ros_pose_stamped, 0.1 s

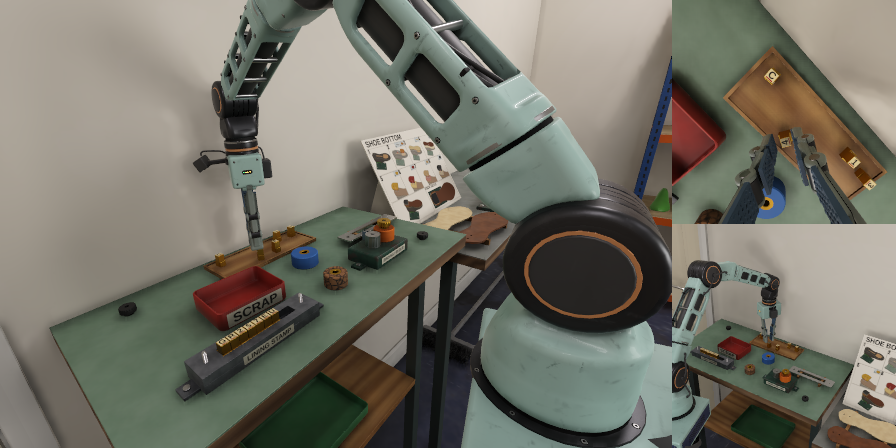R 563 -185 59, 0 0 -100, 73 -69 0, 22. Base. Camera 92 330 343, 44 -82 -36, -89 -45 -5
pose: {position: {x: 0.5631, y: -0.1851, z: 0.0591}, orientation: {x: -0.918, y: -0.397, z: 0.000, w: 0.001}}
gripper: {position: 0.0224}
base: {forward: 0.0000, left: 0.0000, turn_left: 0.000}

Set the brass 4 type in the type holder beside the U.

pose: {position: {x: 0.5631, y: -0.1852, z: 0.0491}, orientation: {x: -0.918, y: -0.396, z: 0.000, w: 0.001}}
base: {forward: -0.0001, left: 0.0002, turn_left: 0.000}
